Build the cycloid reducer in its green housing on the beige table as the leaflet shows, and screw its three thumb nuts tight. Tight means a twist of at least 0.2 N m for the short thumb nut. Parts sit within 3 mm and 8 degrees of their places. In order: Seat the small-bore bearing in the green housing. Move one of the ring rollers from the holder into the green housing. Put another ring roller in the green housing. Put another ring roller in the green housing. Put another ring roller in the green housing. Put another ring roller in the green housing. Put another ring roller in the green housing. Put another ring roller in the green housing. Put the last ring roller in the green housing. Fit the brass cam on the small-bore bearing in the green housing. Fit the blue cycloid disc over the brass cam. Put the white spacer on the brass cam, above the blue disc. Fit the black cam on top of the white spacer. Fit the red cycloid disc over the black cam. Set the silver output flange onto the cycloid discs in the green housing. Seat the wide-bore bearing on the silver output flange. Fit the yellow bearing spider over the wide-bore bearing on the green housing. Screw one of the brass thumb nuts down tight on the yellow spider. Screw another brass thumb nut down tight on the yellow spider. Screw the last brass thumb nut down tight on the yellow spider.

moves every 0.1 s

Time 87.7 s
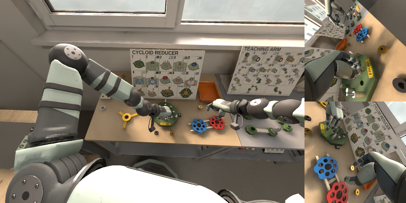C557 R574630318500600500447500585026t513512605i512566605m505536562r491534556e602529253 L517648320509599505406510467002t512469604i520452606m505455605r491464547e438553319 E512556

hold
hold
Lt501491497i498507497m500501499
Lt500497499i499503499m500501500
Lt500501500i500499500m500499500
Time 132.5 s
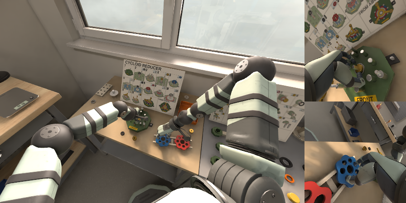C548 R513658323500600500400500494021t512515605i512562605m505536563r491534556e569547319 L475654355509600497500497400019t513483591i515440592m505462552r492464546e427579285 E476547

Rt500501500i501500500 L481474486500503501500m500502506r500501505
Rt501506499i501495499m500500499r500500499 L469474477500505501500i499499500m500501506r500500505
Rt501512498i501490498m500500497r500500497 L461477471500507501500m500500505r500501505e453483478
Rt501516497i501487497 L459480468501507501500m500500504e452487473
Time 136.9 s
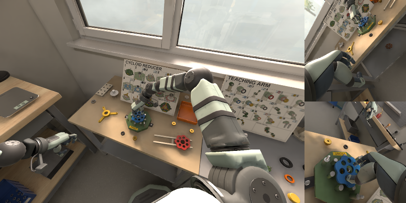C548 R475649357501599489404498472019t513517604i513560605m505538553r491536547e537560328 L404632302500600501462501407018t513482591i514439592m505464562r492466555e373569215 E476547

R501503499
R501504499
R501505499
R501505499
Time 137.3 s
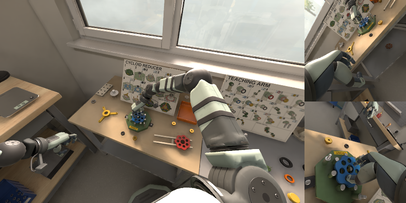C548 R475651356501599488404498472019t513517604i513560605m505538553r491536547e537561328 L404632302500600501463501407018t513482591i514439592m505464562r492466555e373569215 E476547

R501505499
R501505500
R501505500
R501505499
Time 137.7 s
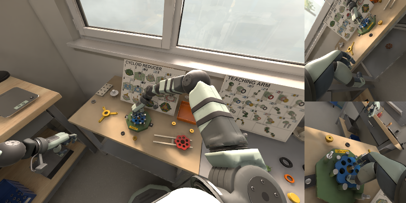C548 R475653357501599489404498472019t513517604i513560605m505538553r491536547e536563328 L404632302500600501463501407018t513482591i514439592m505464562r492466555e373569215 E476547

hold
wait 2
Rt500508498i501491498
Rt500501500i500499500
Rt500499500i500501500
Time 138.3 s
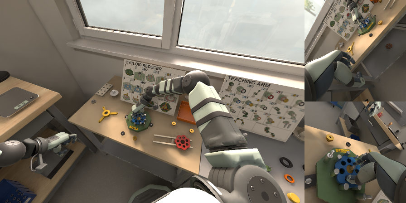C548 R475654357501599489404498472020t513517604i513561605m505538553r491536547e536564329 L404632302500600501463501407018t513482591i514439592m505464562r492466555e373569215 E476547

hold
Rt500499500i500501500
Ri500501500
Rt500498500i500502500
Rt500499500m500499504r500499503
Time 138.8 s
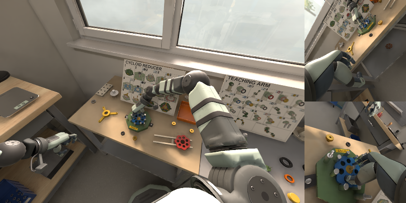C548 R475654357501599489404498472023t513515604i512563605m505537553r491536547e536564329 L404632302500600501463501407018t513482591i514439592m505464562r492466555e373569215 E476547

R501497499m500500505r500498505
R501488499m500500505r501498506
R501481499m500500505r500499505
R501481499m500500504r500500504
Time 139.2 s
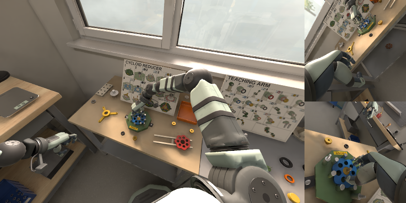C548 R475649357501599489404498473023t513514604i512564605m505537560r492533554e537561328 L404632302500600501463501407018t513482591i514439592m505464562r492466555e373569215 E476547

R501487499m500500504
Rm500500502
hold
hold
R500499499i500501500 L501499499
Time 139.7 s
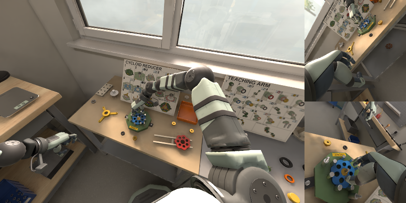C548 R475647357501599489404498473023t513514604i513564605m505537562r491534555e537559328 L404632302500600501463501407018t513482591i514439592m505464562r492466555e373569215 E476547

Rt500496501i500506501
Rt500487501i500515501
Rt500480500i500521499
Rt500480498i500518497
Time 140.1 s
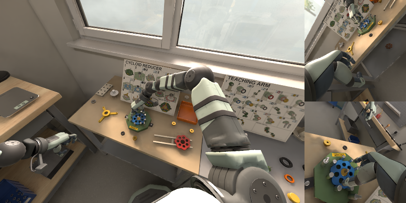C548 R475647357501599489404498472048t513499605i512582606m505537562r491534555e537559328 L404632302500600501463501407018t513482591i514439592m505464562r492466555e373569215 E476547

hold
hold
Rt500497499
hold
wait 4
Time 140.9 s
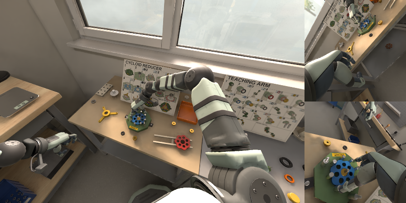C548 R475647357501599489404498472059t512489603i512585605m505537562r491534555e537559328 L404632302500600501463501407018t513482591i514439592m505464562r492466555e373569215 E476547

R507494491500502500500t500506501i500499500
R514487481500505500500t500509500i500495499
R523481473501510500500t500511496i500493495e529466490
R530479468501515500500t500512490i500491490e539464486
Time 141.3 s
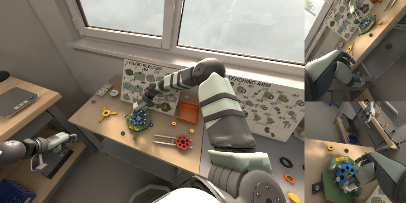C548 R480643350501599489402498480047t513498603i512579605m505537562r491534555e544549325 L404632301501600501462501407018t513482591i514439592m505464562r492466555e374569215 E476547

R537477469501517500500t500511488i500492488
R541478473501517500500t500508491i500492490
R544480480500517500500t500503499i500498500
R546481487500517500500t500499499i500501499
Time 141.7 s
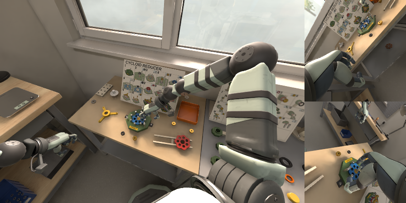C548 R496634340498600491400499505031t513509592i513569593m505537562r491534555e563536316 L404632302500600501463501407018t513482591i514439592m505464562r492466555e373569216 E476547

R548483496500517499500t500502498i500498498
R549486503501517499500t500502499i500498498
R548489510501517499500t500500499i500500499
R548492516501517499500t500500499i500499500
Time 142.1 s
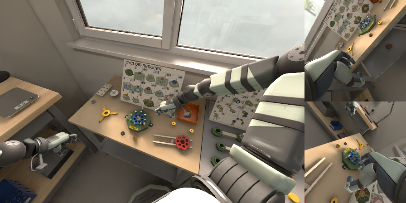C548 R517628341497600493405499530029t513510592i513568592m505537562r491534555e581532303 L404632302500600501463501407018t513482591i514439592m505464562r492466555e373569216 E476547

R546495521500517499500t500502500i501496499r500500499e525503481
R545497525500517499500t500500499i500500499r501500500
R543499529501517499500t500501500i500500499r500500501
R541501531501517498500i500501500r500500501e504502498
